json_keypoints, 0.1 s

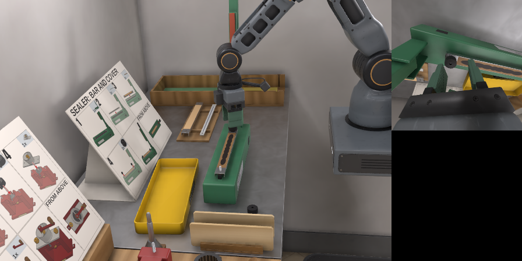R 467 87 977, -1 1 -100, -42 91 1, 46. Base. Camera 271 1387 1559, 21 -88 -42, -98 -20 -8
{"arm": {"points": [467.8, 86.0, 1096.8, 481.0, 57.2, 976.5, 453.3, 116.6, 977.1]}, "base": [0.0, 0.0, 0.000]}

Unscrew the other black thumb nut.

{"arm": {"points": [468.6, 83.7, 1095.8, 481.3, 54.3, 975.6, 454.7, 114.2, 976.0]}}
